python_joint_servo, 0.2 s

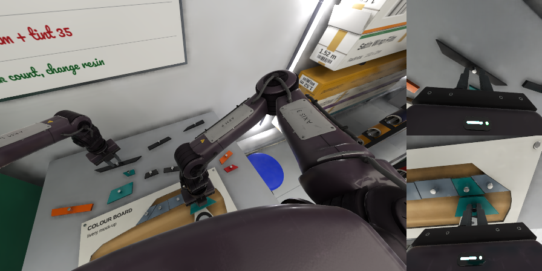R joints 89 16 -116 122 -67 -7 5, 255 -44 34, -13 -2 -99, 14 -99 1, 11. L joints 89 43 -115 75 -65 6 -22, 545 308 26, 0 0 -100, 56 -83 0, 24. Torso joints 800. Base. Camera 129 -20 642, 58 -17 -79, -28 -96 0
right.servo_j([1.553, 0.284, -2.027, 2.130, -1.174, -0.125, 0.093])
right.gripper.move(0.011)
left.servo_j([1.561, 0.751, -2.005, 1.310, -1.138, 0.101, -0.392])
left.gripper.move(0.024)
torso.move(0.800)
base.move(0.000, 0.000, 0.000)

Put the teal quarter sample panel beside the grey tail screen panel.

right.servo_j([1.543, 0.278, -2.036, 2.112, -1.168, -0.133, 0.080])
right.gripper.move(0.001)
left.servo_j([1.544, 0.745, -2.007, 1.298, -1.122, 0.096, -0.395])
